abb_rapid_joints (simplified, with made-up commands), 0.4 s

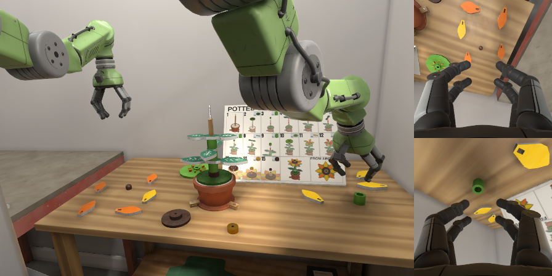R joints 22 19 9 58 158 69 76, 615 -424 101, 40 -20 -89, 44 90 -1, 48, tips 18 -32 147, 18 32 146, -18 32 146, -18 -32 146. L joints 18 -8 69 50 58 -145 -25, 498 331 284, -1 0 -100, -42 91 0, 45, tips 19 30 147, 18 -30 147, -18 -30 146, -18 30 146. Torso joints 830. Base. Camera -149 -307 402, 88 40 -26, 39 -92 -7
T_ROB_R: MoveAbsJ [22.0,19.0,8.7,58.0,158.4,69.3,76.0], v10, fine, tool0;
T_ROB_R: g_MoveTo 48.1;
T_ROB_R: Set_thumb [18.1,-31.9,146.5];
T_ROB_R: Set_index [18.4,32.3,146.4];
T_ROB_R: Set_middle [-18.4,31.9,146.5];
T_ROB_R: Set_ring [-18.4,-31.6,146.2];
T_ROB_L: MoveAbsJ [17.7,-8.2,69.1,50.4,57.9,-145.2,-25.2], v10, fine, tool0;
T_ROB_L: g_MoveTo 44.6;
T_ROB_L: Set_thumb [18.7,30.3,147.0];
T_ROB_L: Set_index [18.4,-30.3,146.7];
T_ROB_L: Set_middle [-18.4,-30.1,146.5];
T_ROB_L: Set_ring [-18.4,30.3,146.4];
Set_torso [830.3];
Set_base [0.0,0.0,0.0];

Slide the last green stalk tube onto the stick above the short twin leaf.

T_ROB_R: MoveAbsJ [20.8,17.9,3.1,57.1,154.4,46.9,98.5], v80, fine, tool0;
T_ROB_R: g_MoveTo 48.7;
T_ROB_R: Set_thumb [18.1,-32.7,146.4];
T_ROB_R: Set_index [18.4,32.4,146.4];
T_ROB_R: Set_middle [-18.4,31.6,146.4];
T_ROB_R: Set_ring [-18.4,-32.0,146.1];
T_ROB_L: g_MoveTo 44.7;
T_ROB_L: Set_thumb [18.8,31.2,147.0];
T_ROB_L: Set_index [18.4,-30.8,146.8];
T_ROB_L: Set_middle [-18.4,-29.8,146.6];
T_ROB_L: Set_ring [-18.4,29.9,146.4];
Set_base [0.1,0.1,0.0];
